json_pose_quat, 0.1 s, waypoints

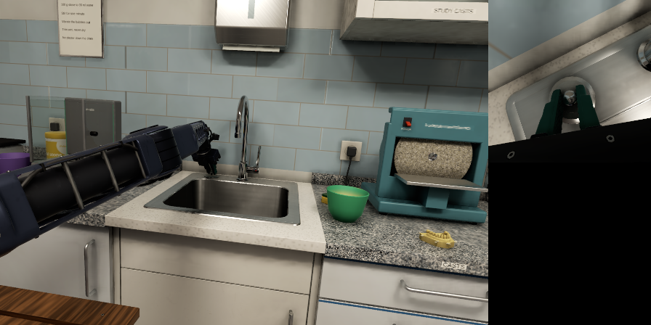R 242 1075 199, 16 58 -80, 97 -26 0, 19. Camera 564 -221 499, -14 97 -19, 99 15 6
{"arm": {"position": [0.242, 1.075, 0.199], "rotation": [0.193, -0.753, -0.576, -0.253], "gripper": 0.019}}

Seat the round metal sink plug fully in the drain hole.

{"arm": {"position": [0.263, 1.026, 0.234], "rotation": [0.193, -0.753, -0.576, -0.254], "gripper": 0.000}}
